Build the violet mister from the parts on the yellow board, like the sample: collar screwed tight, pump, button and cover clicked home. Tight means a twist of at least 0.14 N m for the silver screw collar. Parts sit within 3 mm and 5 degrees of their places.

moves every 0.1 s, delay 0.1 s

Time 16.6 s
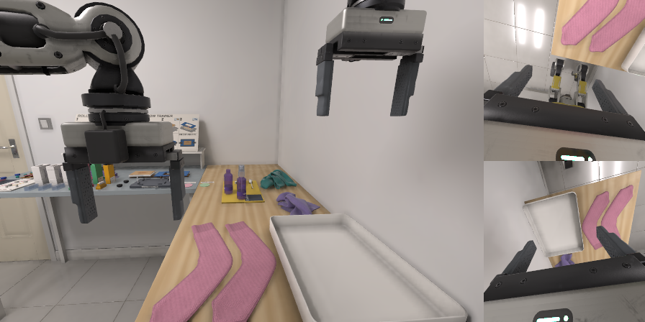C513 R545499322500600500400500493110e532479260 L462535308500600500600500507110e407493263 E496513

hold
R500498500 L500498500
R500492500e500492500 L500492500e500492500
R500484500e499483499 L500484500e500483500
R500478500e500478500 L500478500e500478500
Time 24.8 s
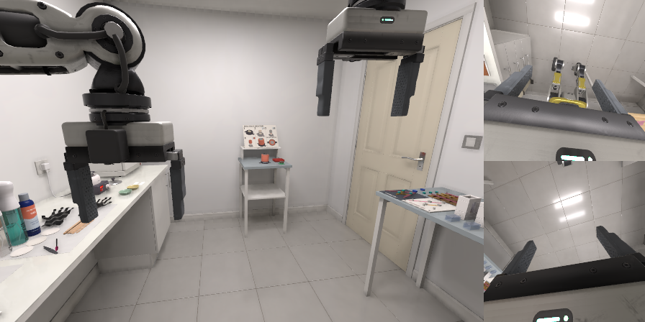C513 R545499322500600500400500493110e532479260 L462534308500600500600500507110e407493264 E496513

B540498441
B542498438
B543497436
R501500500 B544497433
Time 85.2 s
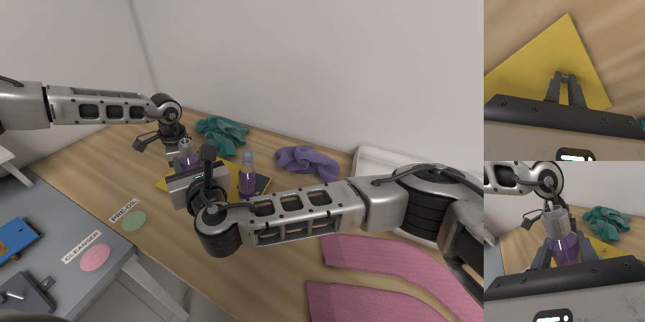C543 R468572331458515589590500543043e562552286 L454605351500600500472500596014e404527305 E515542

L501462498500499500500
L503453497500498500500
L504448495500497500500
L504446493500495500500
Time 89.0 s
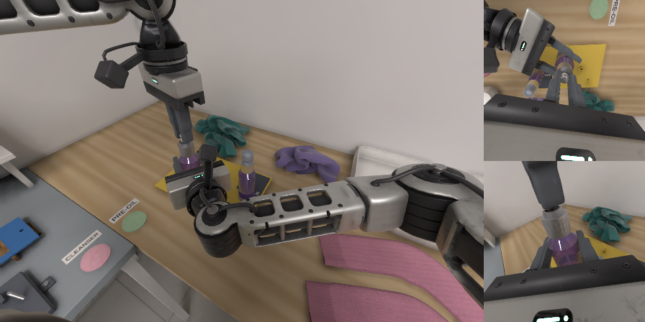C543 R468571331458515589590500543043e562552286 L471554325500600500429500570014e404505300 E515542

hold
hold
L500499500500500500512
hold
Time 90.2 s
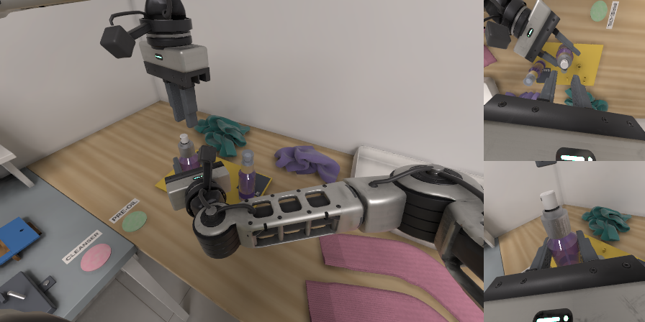C543 R468572331459515590591500542043e562552286 L475546333498600492418503557031e415501305 E515542

L513538527493483504500
L510546521495486504500
L508551515496488504500
L505552511496490503500
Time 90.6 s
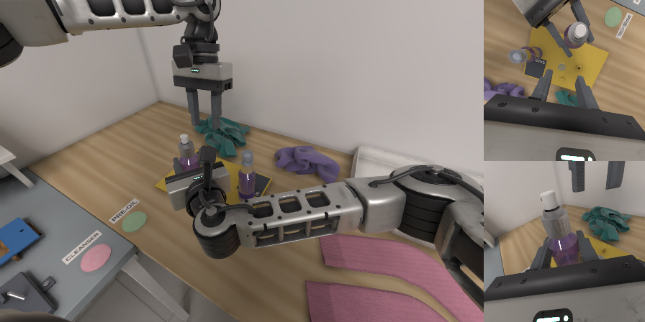C543 R468572331459515590591500542043e562552286 L479560343495598481407503536042e424506310 E515542

L504552508497493502500
L503551505499495502500
L502545502500497501500
L501535501
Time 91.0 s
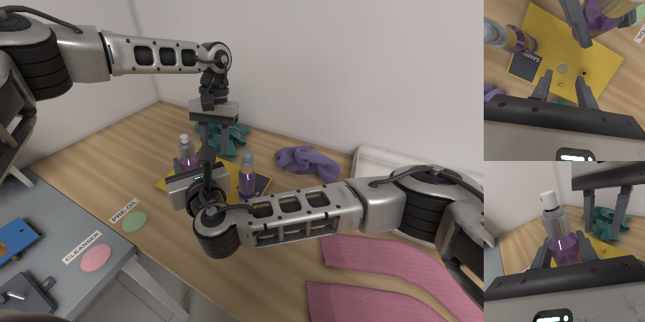C543 R468572331458515590591500542043e562552286 L481582346494597475403500525042e430516315 E515542

L500523500500500500500
hold
L500501500
hold
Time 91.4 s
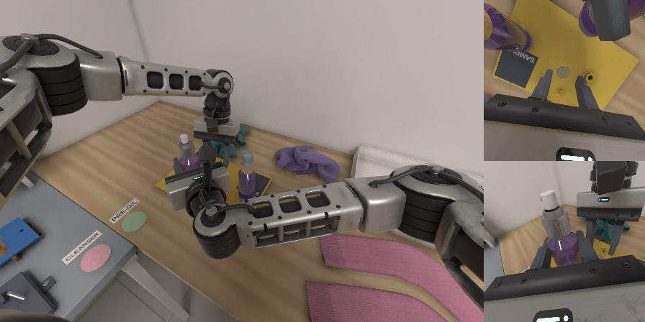C543 R468572331458515590591500542043e562552286 L482593346494597475403500524042e431522316 E515542

hold
L500510498
L499520497
L499524496e503508502
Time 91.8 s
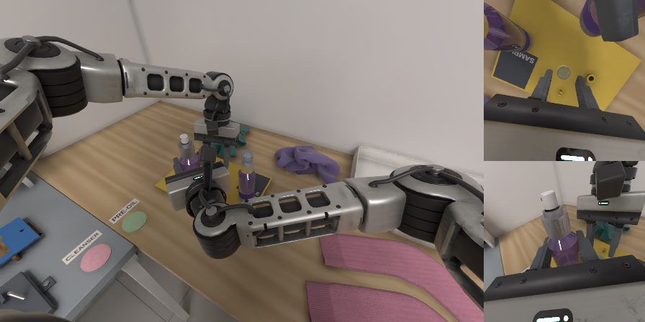C543 R468572331458515590591500542043e562552286 L482597346494597475403500524042e431524316 E515542

L500522497
L500516497
L499510498
hold
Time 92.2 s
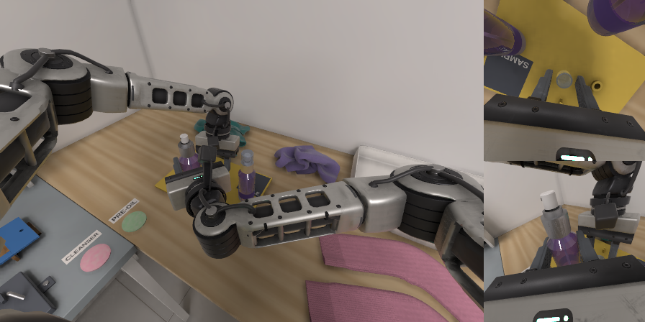C543 R468572331458515590591500542043e562552286 L481604345494597475403500524042e431526317 E515542

L500501500
L500500501500500500494
hold
hold
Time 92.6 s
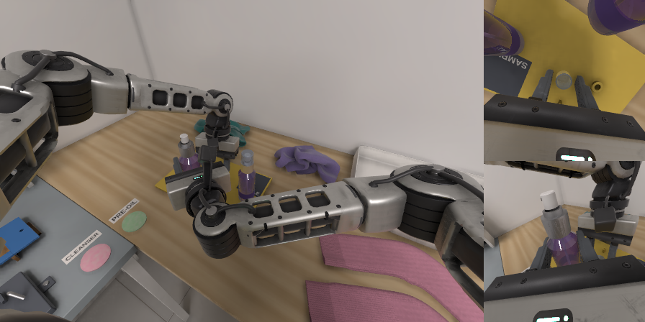C543 R468572331458515590591500542043e562552286 L481604345494597475403500524036e431526317 E515542

L501500499500500500494
hold
L500500500500500500494
hold
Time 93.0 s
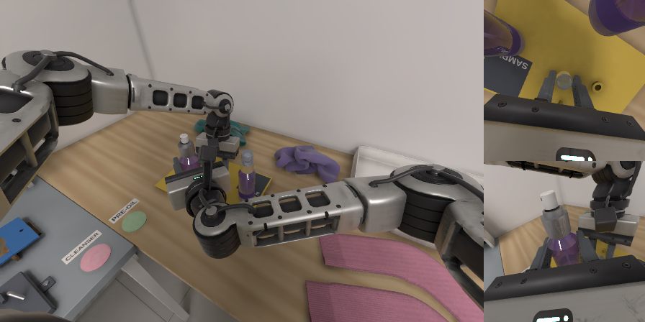C543 R468572331458515590591500542043e562552286 L481604345494597475403500524027e432526317 E515542

L500500500500500500494
L500500500
hold
L500498500
L500488500
L500475499
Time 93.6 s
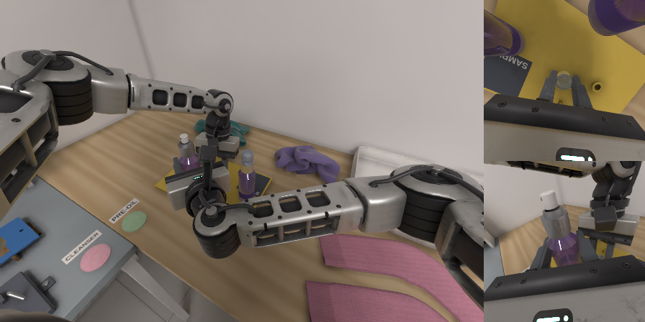C543 R468572331458515590591500542043e562552286 L481602345494597475403500524027e431525317 E515542

L499462498
L498452497500501500500
L498447496500502500500
L497446495500503500500
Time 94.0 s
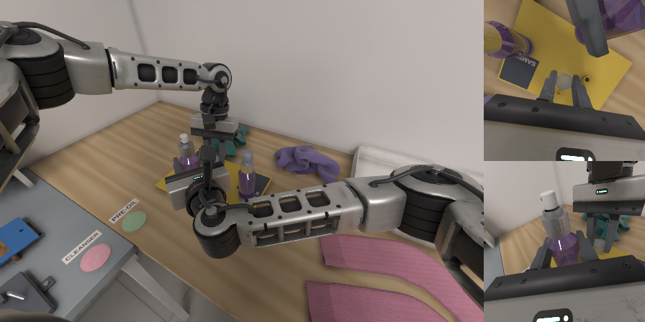C543 R468572331458515590591500542043e562552286 L481586344494597476403500525027e428518315 E515542

L496447493499503500500
L496448491499504500500e496475491
L495451490499504501500
L494454488500504501500
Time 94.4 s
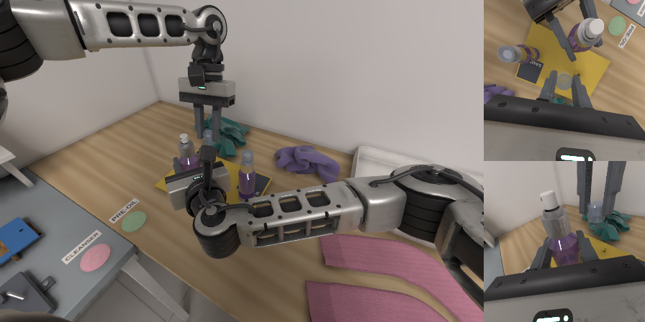C543 R468572331458515590591500542043e562552286 L479563340493597476405500530027e425508312 E515542

L492459486500505500500
L491463484500506500500
L490471481499507500500
L488480478499508500500e486486487
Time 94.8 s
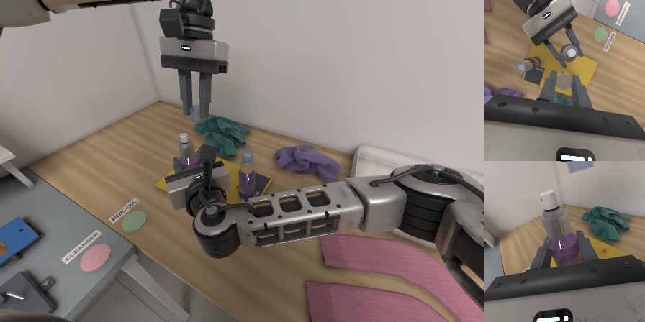C543 R468572331458515590591500542043e562552286 L475544333490597477408500539027e421499306 E515542

L488495478500509500500e485488487
L490508480500508500500e486496491
L493517488499505501500
L497519495
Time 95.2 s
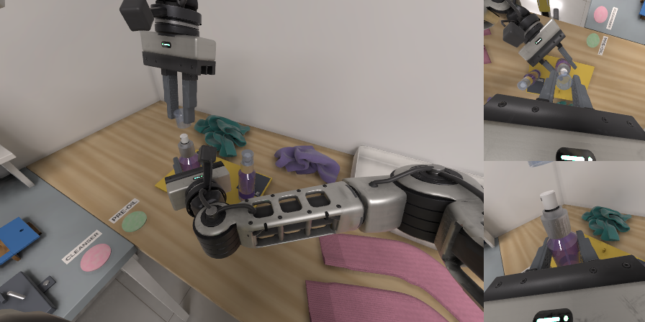C543 R468572331458515590591500542043e562552286 L471546325487597478413500549027e415497302 E515542

L499518498500501500500
L500515500
L500509500
hold
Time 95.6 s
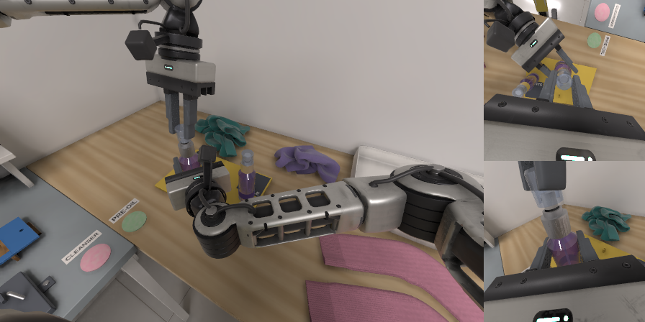C543 R468572331458515590591500542043e562552286 L470552324487597478413500550027e414500303 E515542

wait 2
L500500501
L499501501
L499502500
L500503500
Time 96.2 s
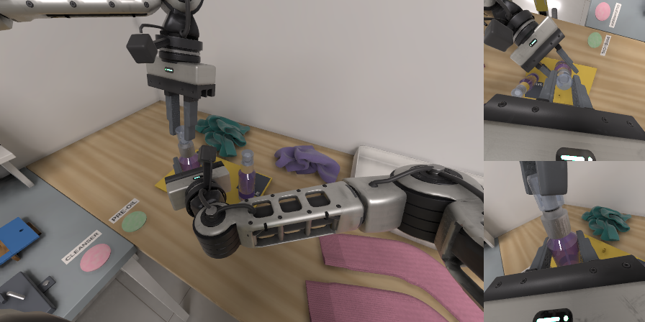C543 R468572331458515590591500542043e562552286 L470552325487597478413500550027e413500303 E515542

L500504500
L500505500
L500506500
L500507500
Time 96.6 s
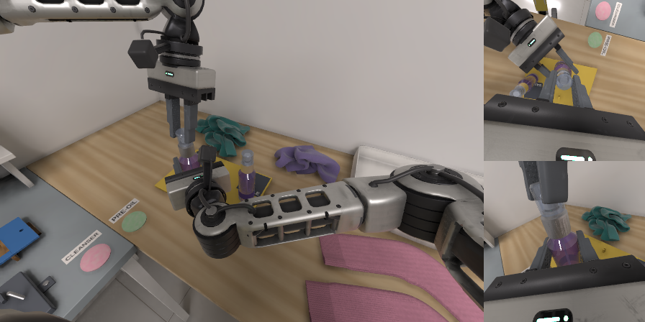C543 R468572331458515590591500542043e562552286 L470554325487597478413500550027e413501303 E515542

L500509500
L500510500
L500510500
L500511499
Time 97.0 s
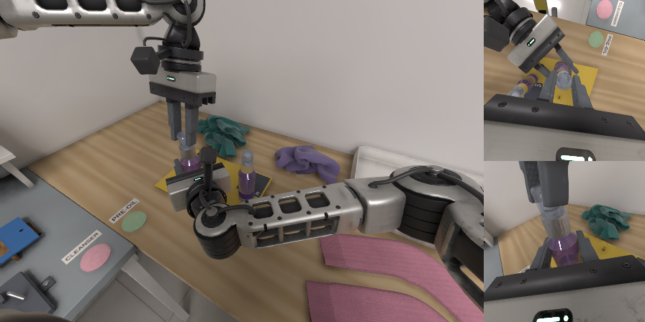C543 R468573332459516590591500542043e562553286 L470556325487597478413500550027e413501304 E515542

hold
L499508499
L499503499
L499498499
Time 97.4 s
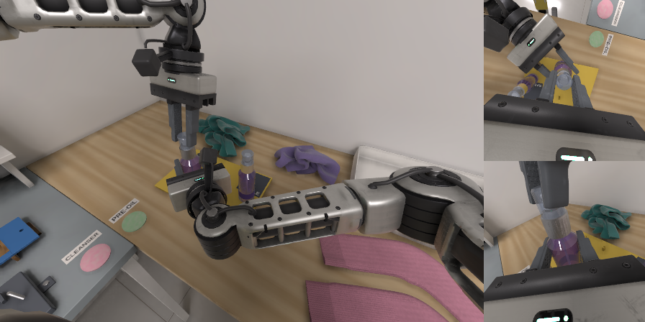C543 R468573332458516590591500542043e562553286 L470556325487597478413500550027e413501304 E515542

L500495499
L500493500
L500495500
hold
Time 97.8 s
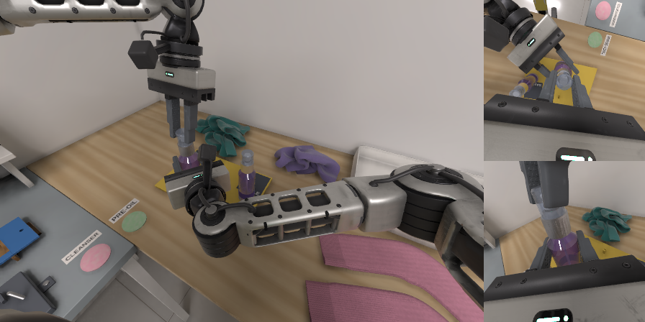C543 R468571332458514590591500542043e562552286 L470554325487597478413499550027e413501303 E515542

R501505499
hold
L501498500499500500513
hold
hold
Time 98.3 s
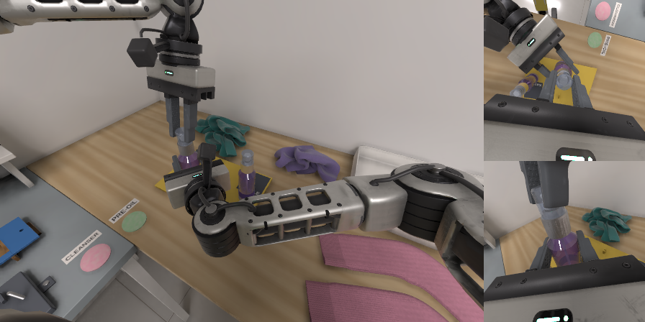C543 R468571331458515590591500542043e562552286 L470553324487597478413500550040e414500303 E515542

hold
L499499500
L499492500
L499483499
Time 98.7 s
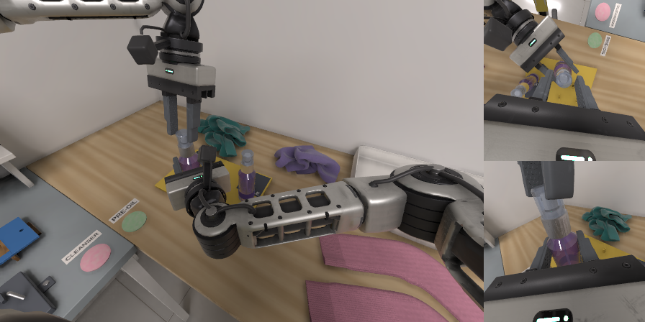C543 R468572331458515590591500542043e562552286 L470553325487597477413500550040e414500303 E515542

L494475493e495489491
L486472486e487489486
L477477478
R501501500 L472485473
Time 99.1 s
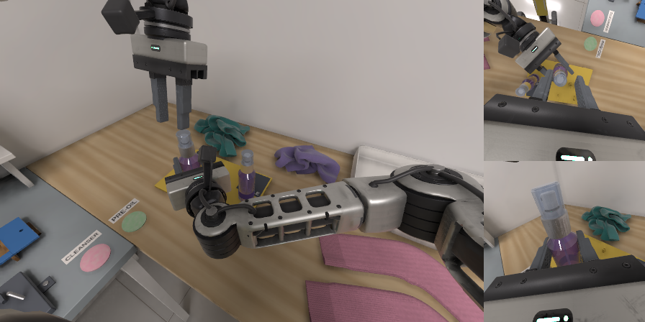C543 R468572331458515590591500542043e562552286 L467543322487597478413500550040e411497300 E515542

R508506500500502500500 L470492472
R517513499500503500500 L472496473
R522522499500504500500 L477498478
R521529499500505500500 L484498484
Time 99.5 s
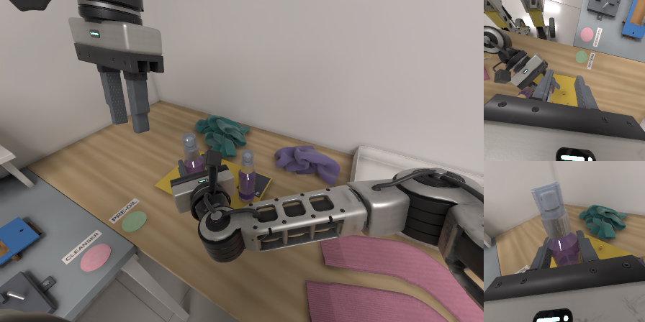C543 R473576331461515591592500539043e566555284 L454538309487597478413500550040e396500290 E515542

R513529499e504513494 L491499491
R505523500e500509496
R501514501e498506498 L500500500500500500500
R500507500
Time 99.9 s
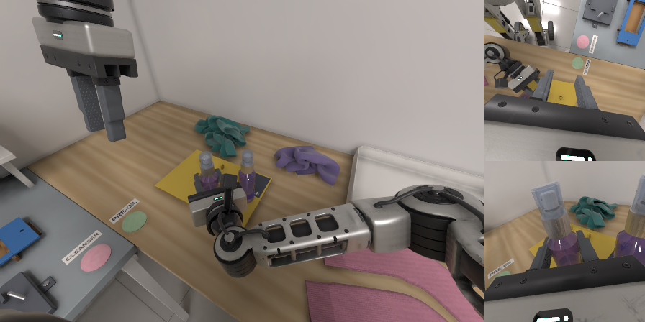C543 R478587331465515592593500536043e567560282 L450538306487597478413500550040e394502288 E515542

L500500500
R500501500
hold
hold
R500501500500500500512
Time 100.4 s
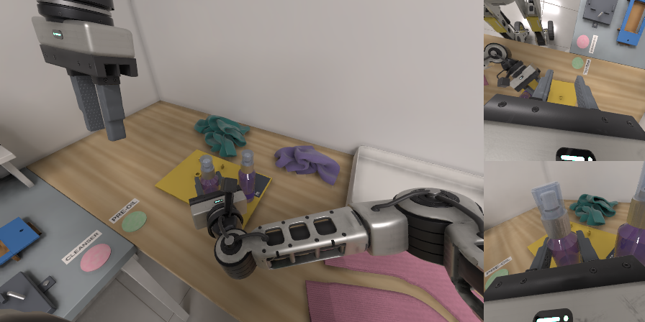C543 R478588331464515592593500536043e567560282 L450538306487597478413500550040e394502288 E515542

hold
hold
hold
R502498494
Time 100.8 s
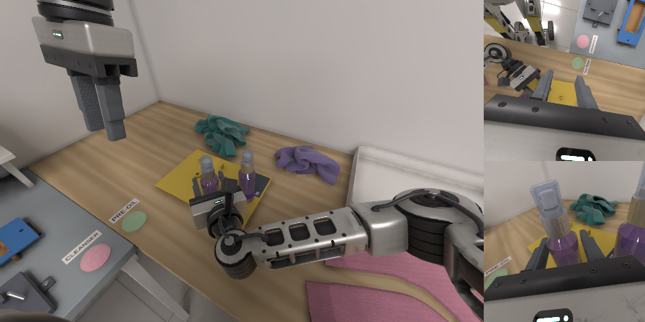C543 R478588331465515592593500536055e567561282 L450538306487597478413500550040e394502288 E515542

R506497484
R511494473
R515491463
R516485459
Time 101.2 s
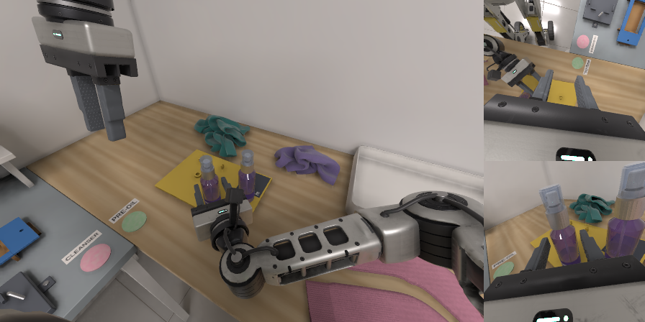C543 R482586320464515592593500536055e571562281 L450538306487597478413500550040e394502288 E515542

R515478461
R512475468e505494501
R509477476
R506485486
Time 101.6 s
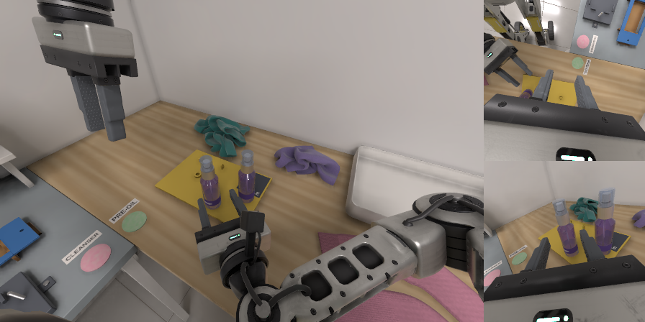C543 R487576305464515592593500536055e574560281 L450538306487597478413500550040e394502288 E515542

R503494494
R500498499
hold
hold
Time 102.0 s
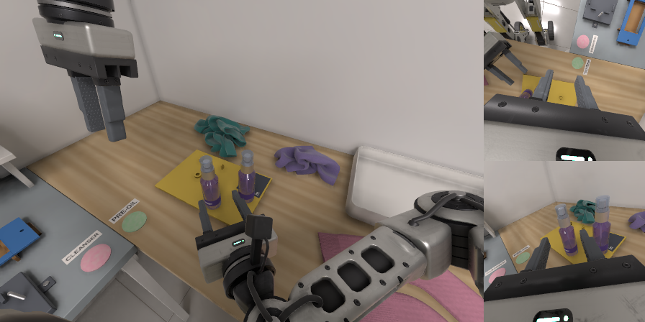C543 R488574304464515592593500536055e574560281 L450538306487597478413500550040e394502288 E515542

hold
hold
hold
hold
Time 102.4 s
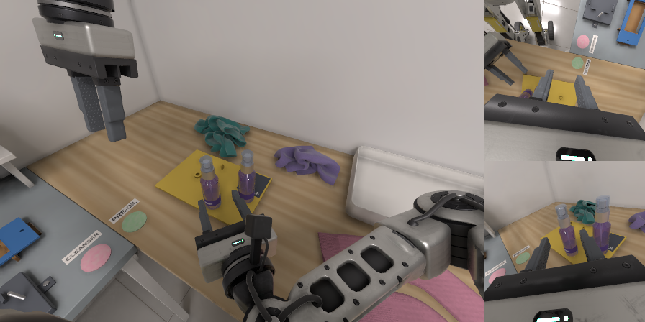C543 R488574304465515592593500536055e574560281 L450538306487597478413500550040e394502288 E515542

hold
hold
hold
hold
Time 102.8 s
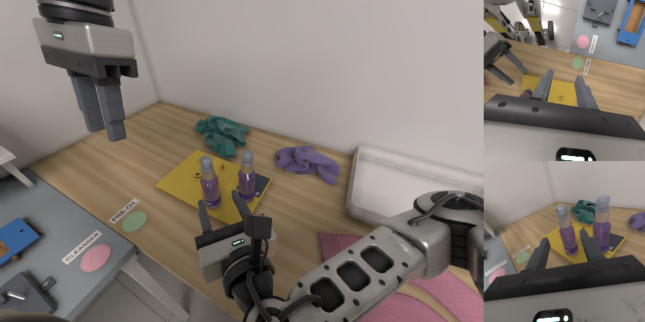C543 R488574304464515592593500536055e574560281 L450538306487597478413500550040e394502288 E515542

done
